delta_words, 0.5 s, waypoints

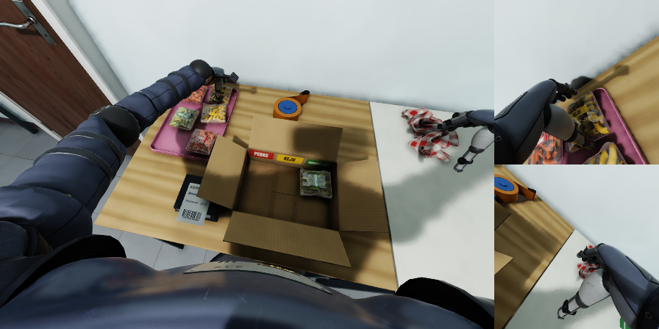R 493 390 276, 0 100 0, 12 0 99, 96, tips 15 -12 123, 21 106 124, 4 106 125, -13 107 122, -28 104 102. L -111 558 681, 2 99 17, -14 17 -97, 93, tips 15 7 124, 21 -101 126, 4 -101 125, -13 -101 122, -27 -99 105. Base. Head 7 60. Camera 608, 0 87 50, 100 0 0

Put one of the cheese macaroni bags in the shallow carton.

R right 0 L left 1 down 16 tipaway 0 close 1t500500500i500499500m500500500r500500500l500499499 B500500500 E498499
